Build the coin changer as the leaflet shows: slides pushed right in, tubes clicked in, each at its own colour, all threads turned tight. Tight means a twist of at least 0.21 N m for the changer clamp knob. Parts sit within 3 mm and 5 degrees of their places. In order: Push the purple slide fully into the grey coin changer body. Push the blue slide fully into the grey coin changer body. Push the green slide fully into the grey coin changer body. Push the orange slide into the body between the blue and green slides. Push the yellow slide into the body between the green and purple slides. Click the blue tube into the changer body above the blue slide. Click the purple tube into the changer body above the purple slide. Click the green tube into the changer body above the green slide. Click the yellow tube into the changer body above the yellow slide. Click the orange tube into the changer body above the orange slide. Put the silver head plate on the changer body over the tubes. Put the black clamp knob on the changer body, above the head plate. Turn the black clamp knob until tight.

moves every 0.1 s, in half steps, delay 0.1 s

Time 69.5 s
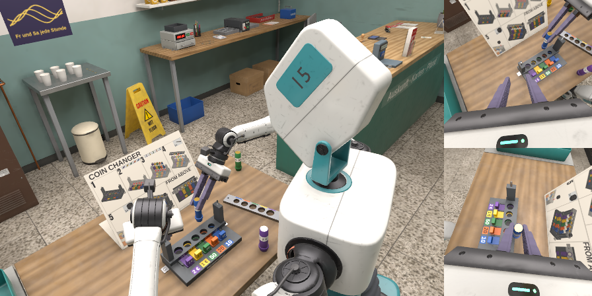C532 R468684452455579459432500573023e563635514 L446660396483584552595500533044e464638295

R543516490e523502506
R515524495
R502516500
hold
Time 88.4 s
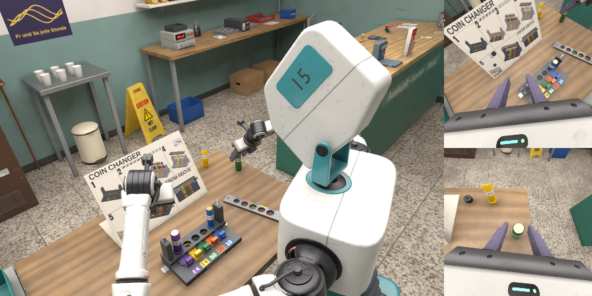C532 R505700554467580550583500555056e602635518 L440659424489582556598501518045e454641321

R500500500500500500460
R500500500500500500460
R500500500500500500460
hold
R500500500500500500460
R500500500500500500470
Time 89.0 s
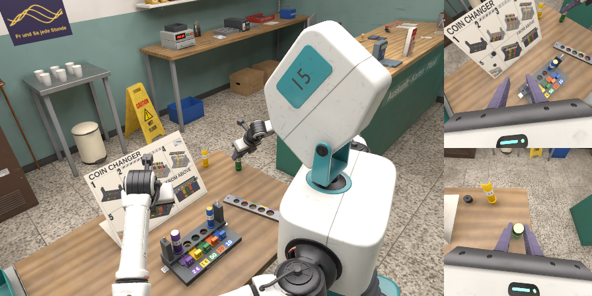C532 R505700554467580550584500555028e602635518 L440659424489582556598501518045e454641321

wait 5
R498486500
R497472496
R488458480
R480458457500498500500
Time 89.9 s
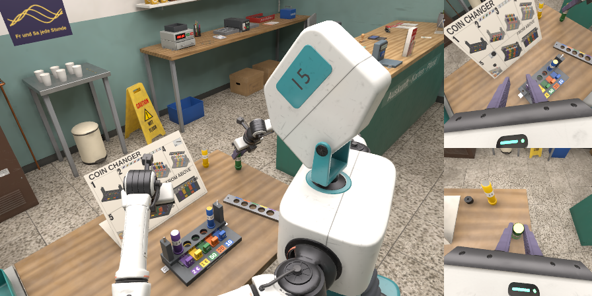C532 R505698553467580550584500555028e602635518 L440659424489582556598501518045e454641321

R469468435500498498500e467488506 L500500498
R462480420e450488504
R456490411500498498500e442490503
R455494405
